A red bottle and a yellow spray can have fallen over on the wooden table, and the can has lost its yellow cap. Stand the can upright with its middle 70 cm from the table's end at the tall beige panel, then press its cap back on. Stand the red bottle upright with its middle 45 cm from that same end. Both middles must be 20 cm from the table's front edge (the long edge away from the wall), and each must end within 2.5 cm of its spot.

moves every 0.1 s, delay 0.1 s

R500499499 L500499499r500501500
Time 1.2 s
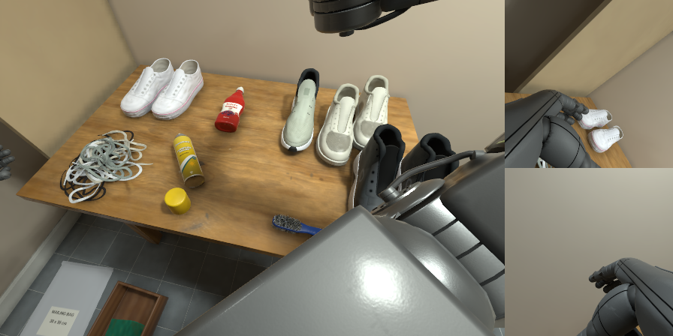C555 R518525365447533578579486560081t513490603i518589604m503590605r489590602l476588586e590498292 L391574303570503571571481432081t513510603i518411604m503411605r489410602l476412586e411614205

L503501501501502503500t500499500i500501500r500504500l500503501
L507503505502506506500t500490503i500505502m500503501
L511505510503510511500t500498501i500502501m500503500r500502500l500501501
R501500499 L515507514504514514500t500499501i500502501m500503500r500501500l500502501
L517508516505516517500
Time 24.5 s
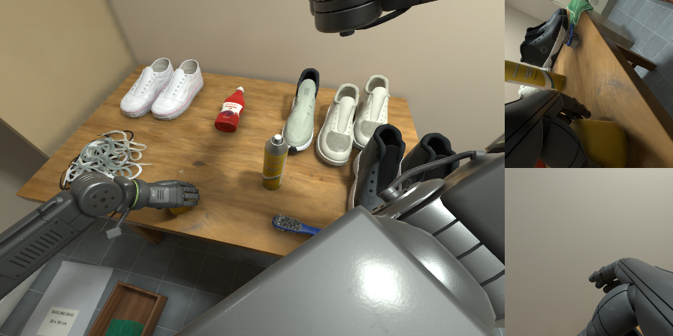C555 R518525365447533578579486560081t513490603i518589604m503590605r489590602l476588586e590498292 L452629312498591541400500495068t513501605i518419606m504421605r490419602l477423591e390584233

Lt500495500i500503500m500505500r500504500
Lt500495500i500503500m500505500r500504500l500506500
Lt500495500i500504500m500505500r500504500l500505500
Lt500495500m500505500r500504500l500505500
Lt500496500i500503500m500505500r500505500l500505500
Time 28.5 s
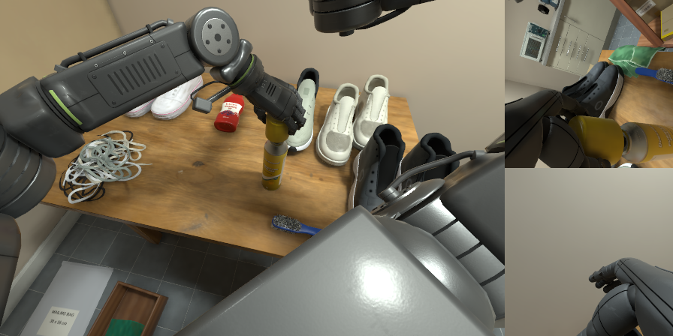C555 R518525364447533578579486560081t513490603i518589604m503590605r489590602l476588586e589498291 L513577330518592536411500546045t512489605i518431605m503431605r490437602l477434592e430543278

L501500499
hold
hold
hold
L499501499
L499503499
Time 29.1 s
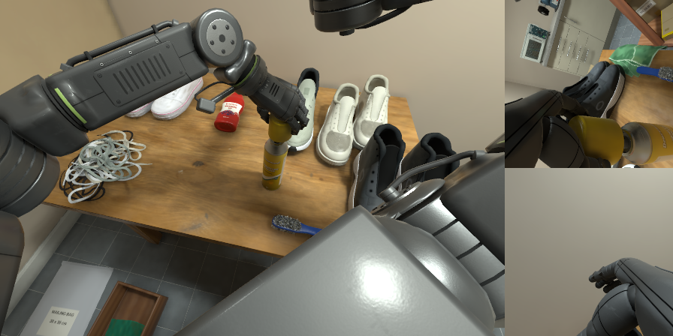C555 R518524364447533578579486560081t513490603i518589604m503590605r489590602l476588586e590498291 L514577330519591536411500546045t512489605i518431605m503431605r490437602l477434592e431543278

L498505499
L498506499
L499507499
L499507498t503467491i499518497r500504500
L499507498
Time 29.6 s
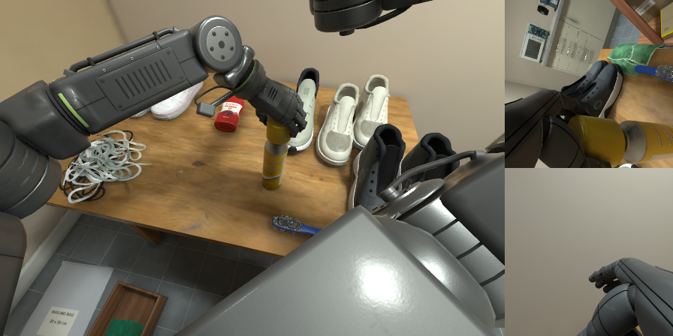C555 R518524364447533578579486560081t513490603i518589604m503590605r489590602l476588586e590498291 L514580330519591536411500546047t512490604i518431605m503431605r490437602l477434592e431544278

L499506498
L499506499r500503499
L500506499i500520497r500502499
L500507499
L500507498t501465491r501503499
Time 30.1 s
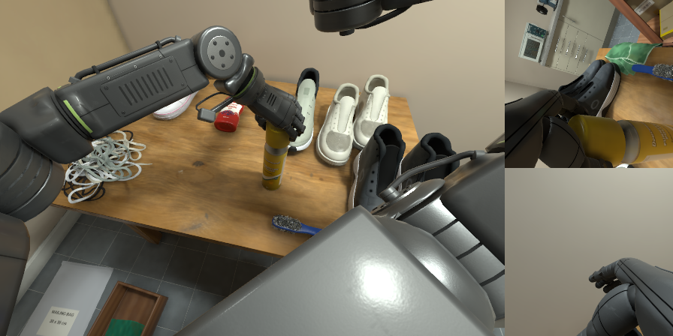C555 R518524364447533578579486560081t513490603i518589604m503590605r489590602l476588586e590498291 L513583330519591536411500546049t514491604i518429605m503430605r489436602l477434592e431546278

L500507498
L499507498
L499507499
L499507499
L500507499
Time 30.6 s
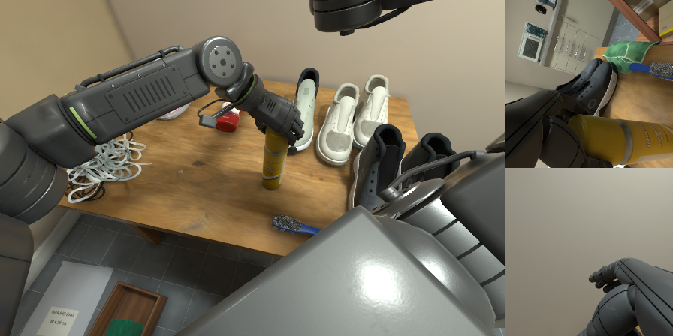C555 R518524364447533578579486560081t513490603i518589604m503590605r489590602l476588586e590498291 L513586330519591536411500546049t513491605i518429605m503430605r490436602l477434592e431548278

L500507498
L500507498
L500507498
L500508499e500500500
L500510499e501503500
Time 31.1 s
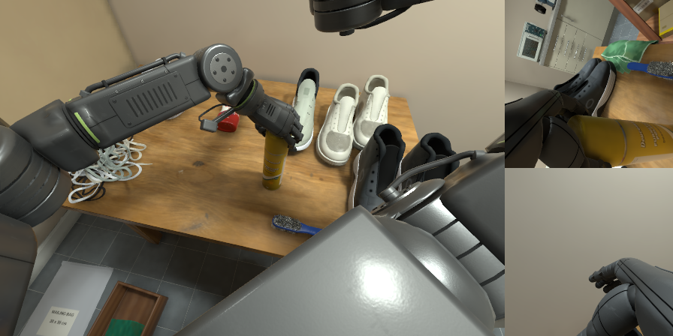C555 R518524364447533578579486560081t513490603i518589604m503590605r489590602l476588586e590498292 L514588330519591536411500546049t512491604i518429605m503430605r489436602l477434592e431550279

L500512500e501505500
L500513500e501507500
L500514500
L500515500
hold
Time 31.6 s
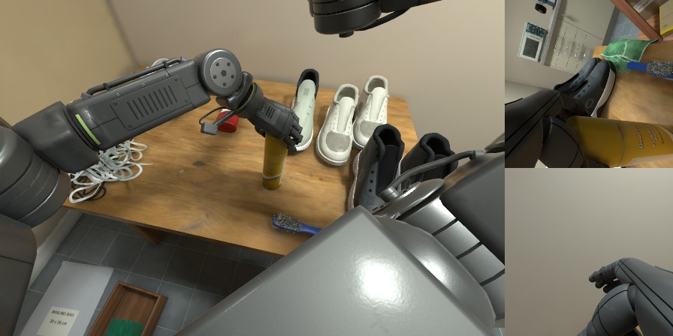C555 R518525365447533578579486560081t513490603i518589604m503590605r489590602l476588586e590499293 L513589331520591537411501546049t510492604i517430605m503431605r489436602l477434592e430550279

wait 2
L501509500t505473495i500514499m501508499r500503500
L501508501t502490500i500505500m500503500r500501500
L501506501t500501500i500499500m500499500r500499500l500499500
L500504500t500501500i500499500r500498500l500498500
L500499499t500501500i500498500m500498500r500497500l500497500
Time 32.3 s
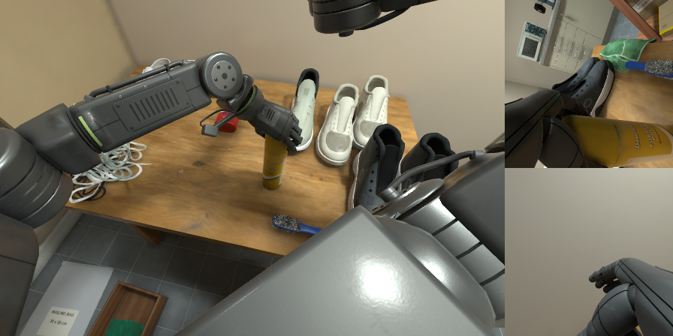C555 R518525365447533578579486560081t513490603i518589604m503590605r489590602l476588586e590498292 L514591330519591536411500546051t508493604i518429605m502430605r489436602l477434592e431551279

L499493498t500502500i500498500m500497500r500497500l500497500
L499479498t501506500i500495500m500494500r500493500l500493500
L498465497t503510500i500490500m501489500r500487500l500489498
L493451493500500501500t503513500i500489501m501485501r500483500l500487496e495470497
L485446487501499502500t503512499i500488499m501487500r501485500l501488495e486458492
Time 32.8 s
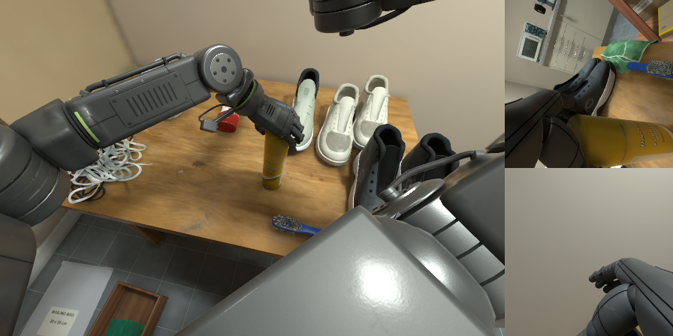C555 R518525364447533578579486560081t513490603i518589604m503590605r489590602l476588586e590498291 L513586330519591536411500546063t509499604i518423605m502424605r489428602l476426592e431548278

L470455476501499503500l500492496e469459484
L457469466501498504500r500495500e455467476
L447484459501498504500r500496500l500498499e445479469
L443492455501498505500l500499500e443485464
L441496454501498505500e444490460
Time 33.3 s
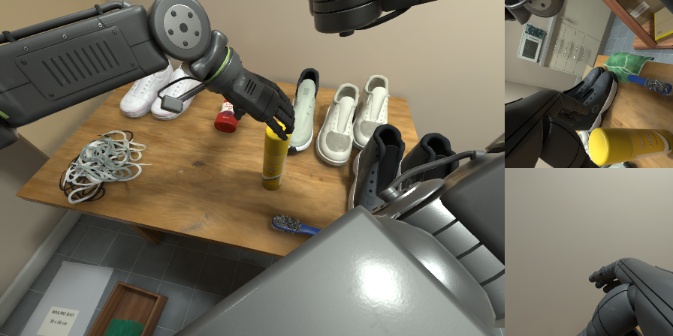C555 R518525364447533578579486560081t513490603i518589604m503590605r489590602l476588586e590498291 L501571321515591538411496544081t512511603i518411604m503411605r489412602l477414586e418535272

L441498454501498505500l500499500e447492456
L441499454501498505500e450494452
L441499454500498505500
L441499453500498505500
L441499453500498506500
